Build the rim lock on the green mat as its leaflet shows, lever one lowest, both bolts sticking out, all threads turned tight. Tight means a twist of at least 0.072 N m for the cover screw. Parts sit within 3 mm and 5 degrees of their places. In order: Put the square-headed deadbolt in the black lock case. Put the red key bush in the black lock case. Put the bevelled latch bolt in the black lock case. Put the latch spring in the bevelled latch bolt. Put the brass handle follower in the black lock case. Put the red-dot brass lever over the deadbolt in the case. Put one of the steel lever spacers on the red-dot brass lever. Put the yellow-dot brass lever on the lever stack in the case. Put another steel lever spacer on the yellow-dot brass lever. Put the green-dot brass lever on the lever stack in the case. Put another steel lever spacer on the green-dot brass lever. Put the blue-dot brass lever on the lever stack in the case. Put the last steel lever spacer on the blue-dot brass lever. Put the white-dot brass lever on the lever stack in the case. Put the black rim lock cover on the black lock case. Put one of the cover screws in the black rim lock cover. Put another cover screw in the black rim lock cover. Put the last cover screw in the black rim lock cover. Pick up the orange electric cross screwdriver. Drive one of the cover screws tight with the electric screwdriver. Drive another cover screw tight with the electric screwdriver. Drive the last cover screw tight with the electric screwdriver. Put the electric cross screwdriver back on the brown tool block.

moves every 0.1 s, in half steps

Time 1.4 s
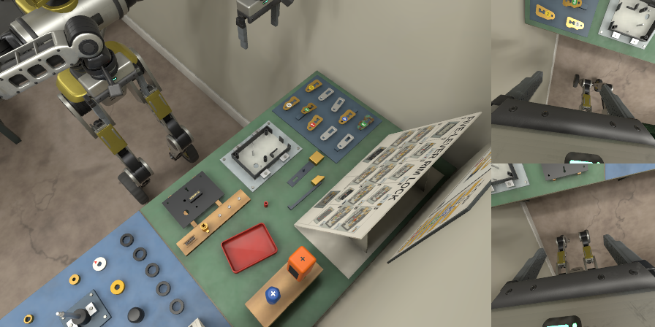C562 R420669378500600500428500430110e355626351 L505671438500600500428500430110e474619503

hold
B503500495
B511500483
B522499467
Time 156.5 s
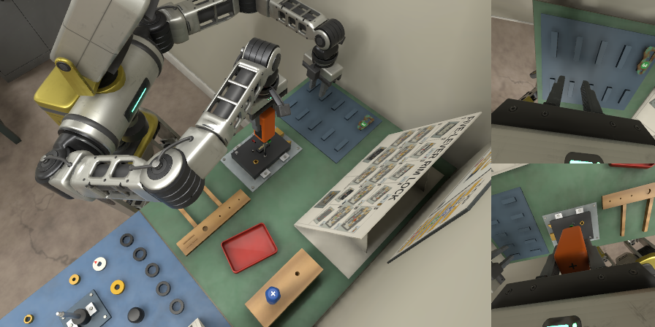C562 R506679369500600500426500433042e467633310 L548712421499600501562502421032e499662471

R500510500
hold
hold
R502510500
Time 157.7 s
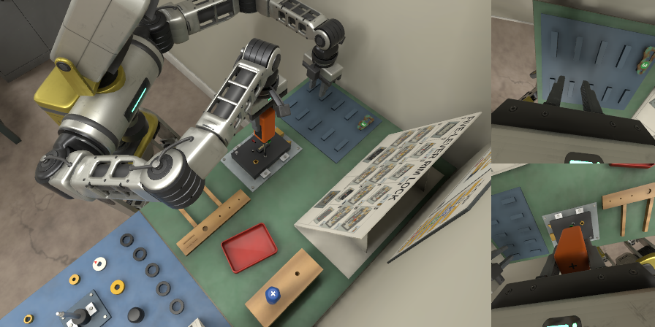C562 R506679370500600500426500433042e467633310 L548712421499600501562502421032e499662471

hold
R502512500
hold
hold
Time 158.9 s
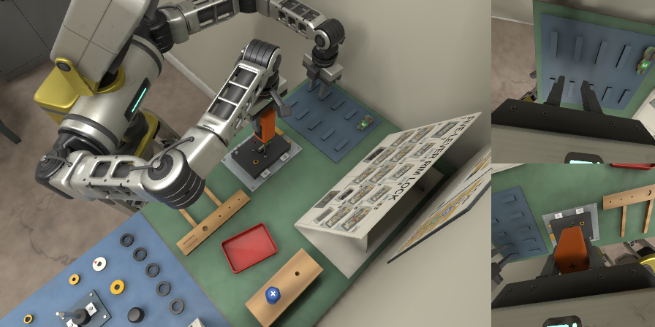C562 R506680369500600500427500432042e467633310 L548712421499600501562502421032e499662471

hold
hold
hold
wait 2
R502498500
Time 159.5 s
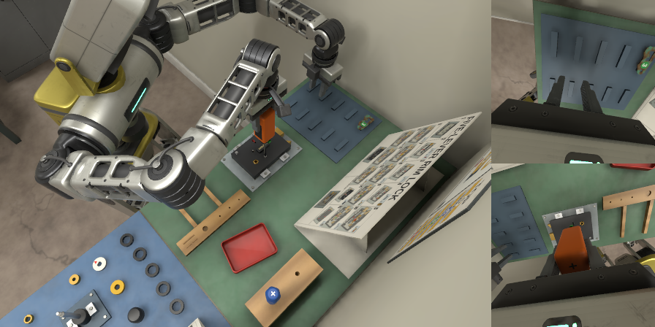C562 R506680369500600500427500432042e467633310 L548712421499600501562502421032e499662471

R502484500
R501464510
R501446526
R505442565
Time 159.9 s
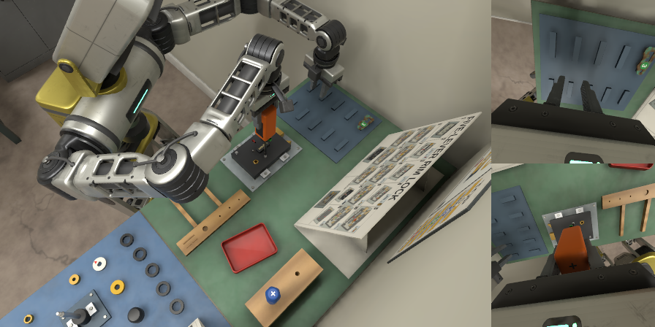C562 R507675373499600499426499433041e467633313 L549712420499600502562502421032e499662471

R505448601
R507500599
R509512580
R503518547
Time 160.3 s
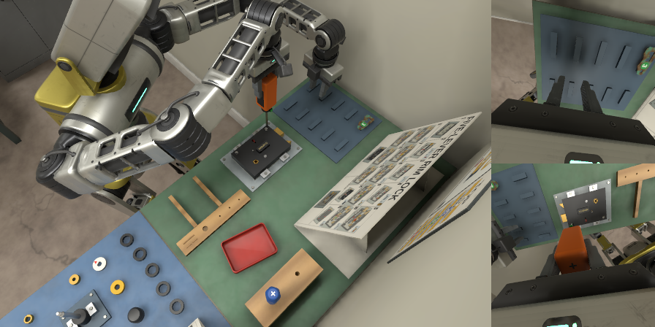C562 R508674392500600500426500433042e468631332 L549712421499600502562502421032e499662471

R500522516
R500516500
R500506498
hold
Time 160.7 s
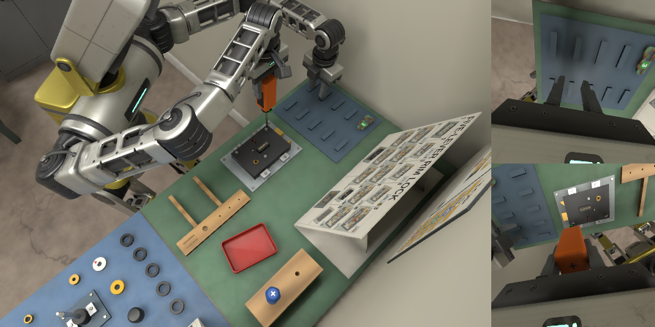C562 R508677393500600500426500433042e469632333 L549712421499600501562502421032e499662471

R500498500
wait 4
R498502502
R496504504
hold
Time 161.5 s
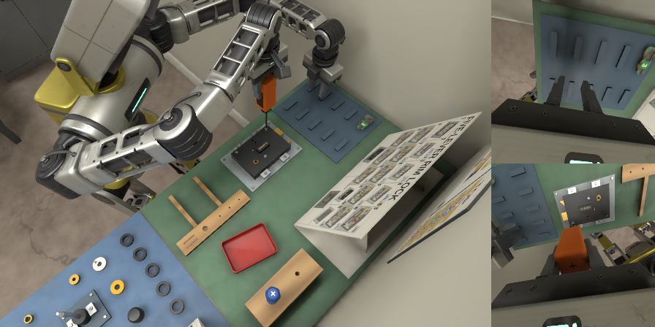C562 R507677393500600500426500433042e469633333 L549712421499600501562502421032e499662471

R500500500
hold
hold
R500500500
R498502502
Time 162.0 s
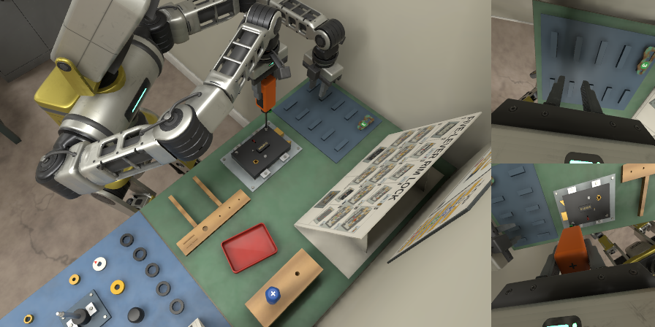C562 R507678393500600500426500433042e469633333 L549712421499600501562502421032e499662471

R498504502
R500506500
R500506500
R500508500
hold
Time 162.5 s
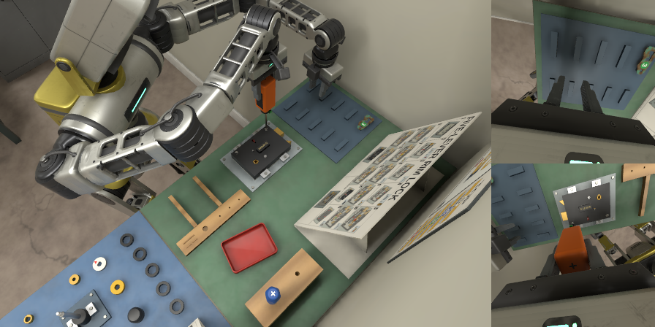C562 R507679393500600500426500433042e469633333 L549712421499600501562502421032e499662471

hold
R500510500
R500512500
hold
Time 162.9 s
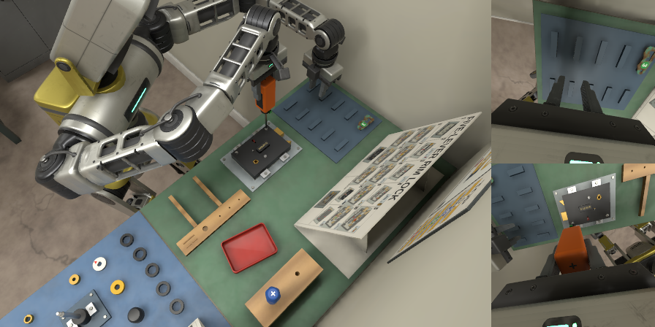C562 R507679393500600500426500433042e469633333 L548712421499600501562502421032e499662471

hold
hold
hold
hold
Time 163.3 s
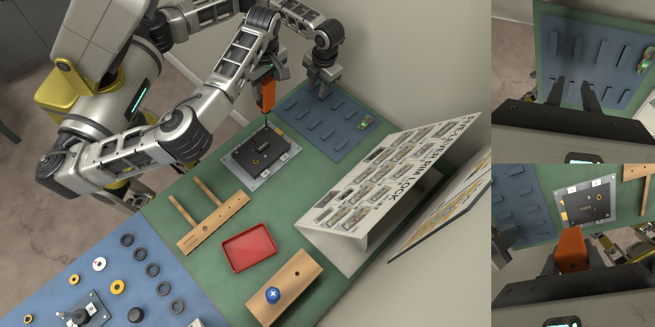C562 R507679393500600500426500433042e469633333 L548712421499600501562502421032e499662471

R500512500
hold
hold
hold
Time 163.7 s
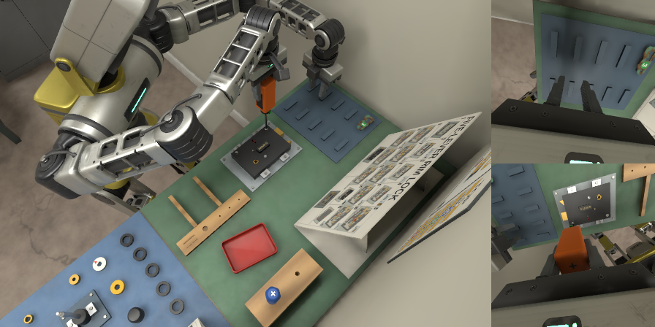C562 R507679393500600500426500433042e469633333 L548712421499600501562502421032e499662471

hold
R500512502
hold
hold
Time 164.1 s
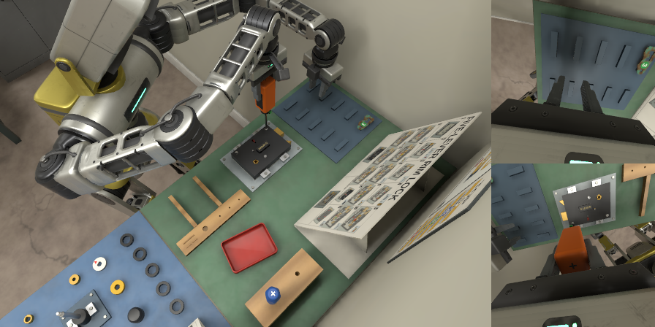C562 R507679393500600500426500433042e469633333 L548712421499600501562502421032e499662471

R502512500
hold
R500512500
hold
